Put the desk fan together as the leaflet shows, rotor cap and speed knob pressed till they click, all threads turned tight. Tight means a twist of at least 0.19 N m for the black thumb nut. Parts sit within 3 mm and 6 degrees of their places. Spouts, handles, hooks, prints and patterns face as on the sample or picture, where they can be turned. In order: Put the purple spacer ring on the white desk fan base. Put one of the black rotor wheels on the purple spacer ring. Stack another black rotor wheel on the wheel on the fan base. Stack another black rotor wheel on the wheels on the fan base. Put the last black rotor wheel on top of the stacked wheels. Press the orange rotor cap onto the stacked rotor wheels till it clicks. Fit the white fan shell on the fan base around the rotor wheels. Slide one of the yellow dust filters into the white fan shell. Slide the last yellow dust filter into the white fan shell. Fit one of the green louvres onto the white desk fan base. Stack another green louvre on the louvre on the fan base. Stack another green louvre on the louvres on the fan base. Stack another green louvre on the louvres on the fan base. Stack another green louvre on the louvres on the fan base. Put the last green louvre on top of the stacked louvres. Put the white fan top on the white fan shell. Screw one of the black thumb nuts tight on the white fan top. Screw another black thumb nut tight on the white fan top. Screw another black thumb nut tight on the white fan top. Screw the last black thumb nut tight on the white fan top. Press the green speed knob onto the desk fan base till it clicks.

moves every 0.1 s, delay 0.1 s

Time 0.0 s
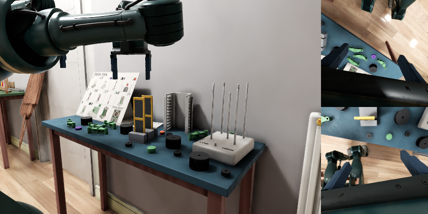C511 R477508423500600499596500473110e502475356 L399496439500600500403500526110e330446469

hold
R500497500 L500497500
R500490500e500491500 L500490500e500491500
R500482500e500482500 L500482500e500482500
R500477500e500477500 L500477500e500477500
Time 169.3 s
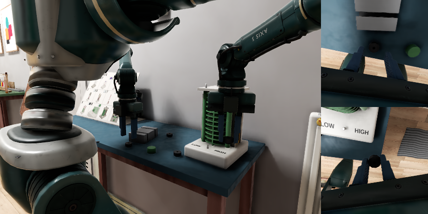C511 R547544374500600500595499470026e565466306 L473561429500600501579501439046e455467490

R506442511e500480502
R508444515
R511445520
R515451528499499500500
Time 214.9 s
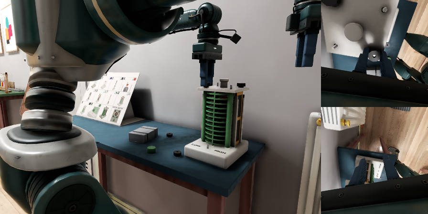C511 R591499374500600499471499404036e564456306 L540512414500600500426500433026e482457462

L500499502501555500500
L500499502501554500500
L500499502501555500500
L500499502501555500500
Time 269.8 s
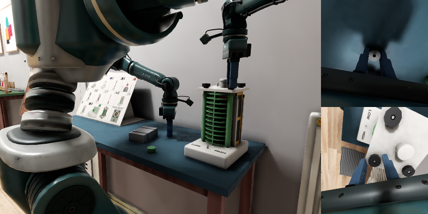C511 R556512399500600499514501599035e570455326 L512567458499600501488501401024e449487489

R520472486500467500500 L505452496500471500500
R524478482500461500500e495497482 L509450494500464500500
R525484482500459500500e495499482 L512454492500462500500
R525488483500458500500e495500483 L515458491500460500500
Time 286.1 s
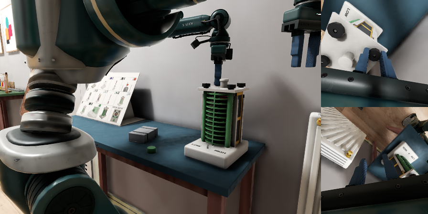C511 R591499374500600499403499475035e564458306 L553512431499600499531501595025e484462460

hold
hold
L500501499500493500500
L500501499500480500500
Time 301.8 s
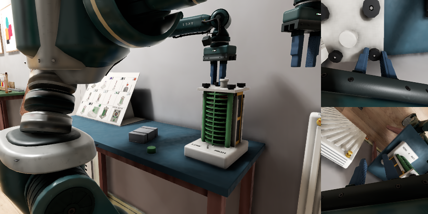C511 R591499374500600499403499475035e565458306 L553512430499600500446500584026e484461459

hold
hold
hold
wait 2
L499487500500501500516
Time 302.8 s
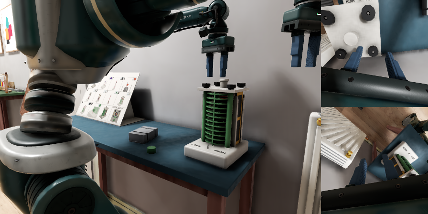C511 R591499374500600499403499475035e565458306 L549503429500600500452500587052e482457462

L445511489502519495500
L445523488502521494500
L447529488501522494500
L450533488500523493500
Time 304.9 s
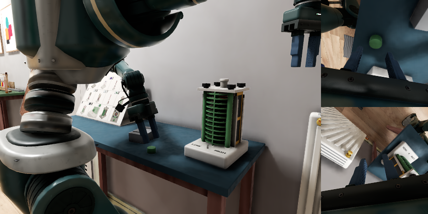C511 R591499374500600499403499475035e565458306 L495561417529594484550499587052e447490490

L500518500
L500510500
hold
L500500500
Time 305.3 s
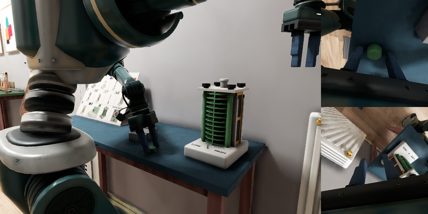C511 R591499374500600499403499475035e565458306 L495569417529594484550499586052e446494488

L500500500501500500500
hold
hold
L500500500500500500460
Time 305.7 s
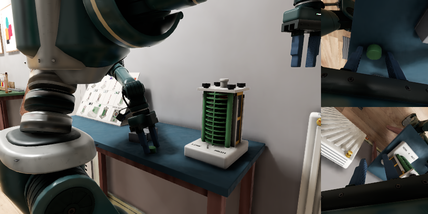C511 R591499374500600499403499475035e565458306 L495569417529594485550498586052e446494488

L500500500500500500460
L500500500500500500460
L500500500500500500463
hold
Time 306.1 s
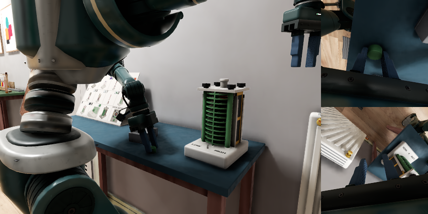C511 R591499374500600499403499475035e565458306 L495569417529594485550498586031e446494488

hold
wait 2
L501488499500499500500
L504476498500497500500
L516468494500492500500
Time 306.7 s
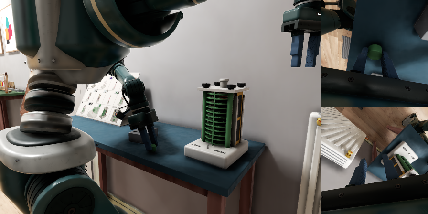C511 R591499374500600499403499475035e565458306 L496566416529594485549498587030e447494488

L530465488499487500500
L542471484500483500500
L547481481500481500500
L550489480500479500500
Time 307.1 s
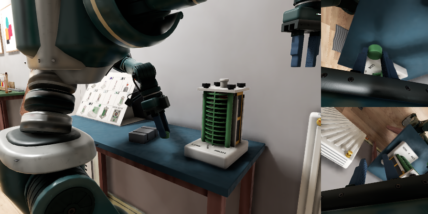C511 R591499374500600498403499475035e565458306 L509553411532594491531498595030e457490484

L551494480500479499500
L552497479500481499500
L549499480500484499500
L538500485499489499500
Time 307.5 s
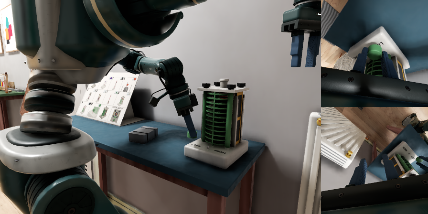C511 R591499374500600498403499475035e565458306 L531550402533594501502499600030e473491468

L524501491500494499500
L511500496
L503500499500500500500
hold
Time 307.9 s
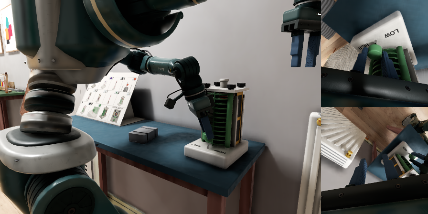C511 R591499374500600499403499475035e565458306 L540550399534594504493499600030e480492459

hold
L500501500
L500503500
L500505500
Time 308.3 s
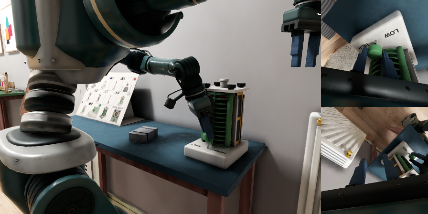C511 R591499374500600499403499475035e564458306 L540550399533594503494499600030e480492459

L500505499500499500500
L500505499
L500506500
L500506500
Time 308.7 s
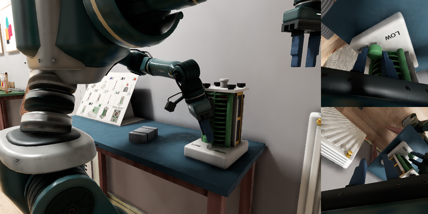C511 R591499374500600499403499475035e565458306 L540553399533594504493499600030e480493458

L500506500
L500506500
L500506500
L500505500
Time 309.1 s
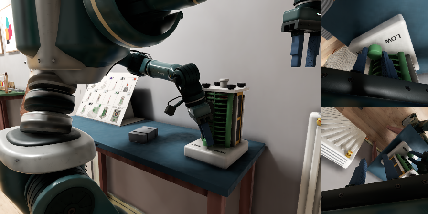C511 R591499374500600499403499475035e565458306 L540555399533594504493499600030e479494458

L500504500
hold
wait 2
L500501500
L500504500
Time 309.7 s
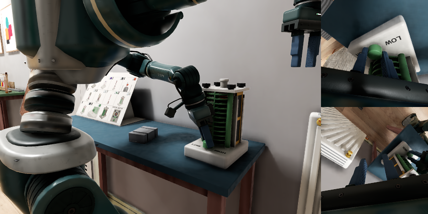C511 R591499374500600499403499475035e565458306 L540557399533594504493499600030e479494458

L500506500
L500506500
L500507500e498507498
L499509500500500500500
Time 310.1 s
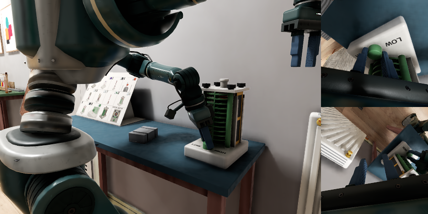C511 R591499374500600499403499475035e564458306 L540558399534594504493499600030e479495458

L499512500
L499514500
L500517500
L500519501
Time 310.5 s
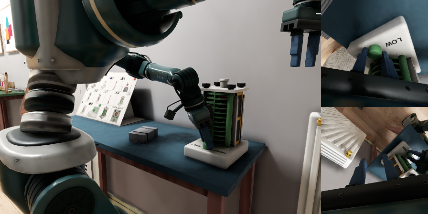C511 R591498374500600499403500475035e565458306 L540558399535594504493498600030e479496457

L500521501
hold
L501501500
L501501500500500502500
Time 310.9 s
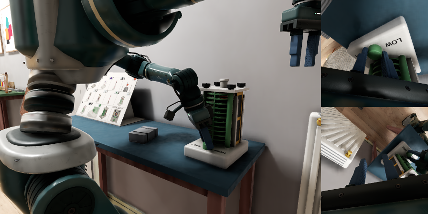C511 R591498374500600499403500475035e564458306 L540558399536593504493498600030e479496457

R501500500
L501501500
hold
hold
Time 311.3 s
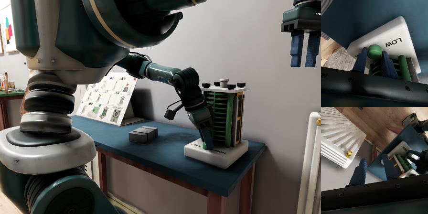C511 R591499374500600499403500475035e564458306 L540558399534594504493498600030e479496457

L500500500
L500499500
hold
hold
L500499500500500500510
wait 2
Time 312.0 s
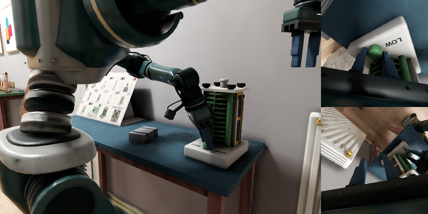C511 R591499374500600499403499475035e564458306 L540558399534594504493498600038e479496458

hold
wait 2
L491496500
L481490501
L472485508
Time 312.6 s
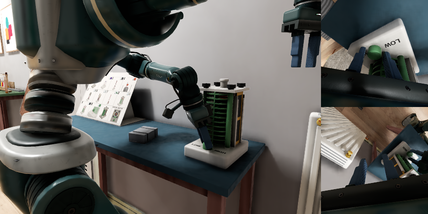C511 R591499374500600499403499475035e564458306 L537557399534594504493498600040e479495458

L467483517
L466483527e478493534
L468483533e473492536
L469485535e471490535
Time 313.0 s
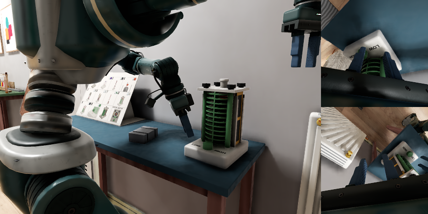C511 R591499374500600499403499475035e564458306 L524549407534594504493498600040e472492469

L470486536e468488534
L471486537e465488532
L474486535
L480490527
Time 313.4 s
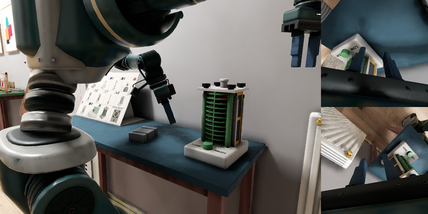C511 R591499374500600499403499475035e564458306 L511543422534594504493498600040e458488484

L487494517
L494497508
hold
hold
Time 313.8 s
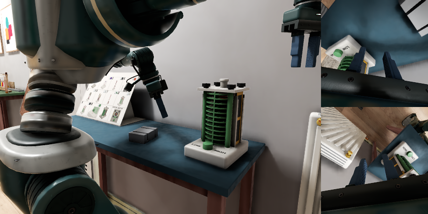C511 R591499374500600499403499475035e564458306 L506540428534594504493498600040e449484491

hold
hold
hold
hold
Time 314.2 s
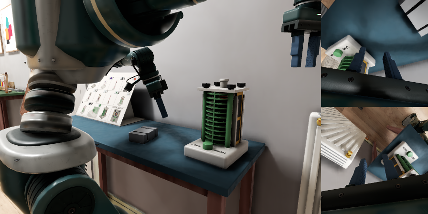C511 R591499374500600499403499475035e564458306 L506540428534594504493498600040e449484490

hold
hold
hold
hold
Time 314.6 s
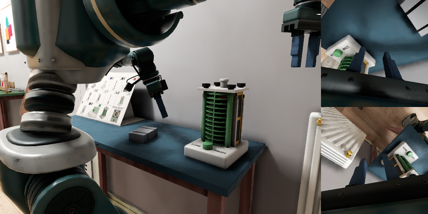C511 R591499374500600499403499475035e564458306 L506540428534594504493498600040e449484490

done
